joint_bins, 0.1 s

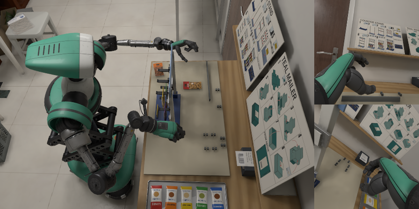R joints 59 50 -14 124 45 -96 35, 545 -256 1033, 26 0 -97, 97 0 26, 30, tips 15 24 125, 23 69 125, 7 69 125, -10 40 66, -21 39 59. L joints 19 59 -5 104 -39 9 141, 631 299 975, 63 -69 -35, -68 -28 -68, 67, tips 15 -6 124, 24 -88 126, 7 -88 125, -10 -40 66, -22 -39 60. Torso joints 167. Base. Camera 573 -817 2079, -9 57 -82, 100 5 -7

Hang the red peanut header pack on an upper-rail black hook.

128 128 128 128 128 128 128 79 128 128 128 128 128 128 128 128 128 128 128 128 128 128 128 137 130 122 121 126 143 124 179 128 128 128 128 128 128 128 128 128 128 128 128 128 128 128 128 128 128 128
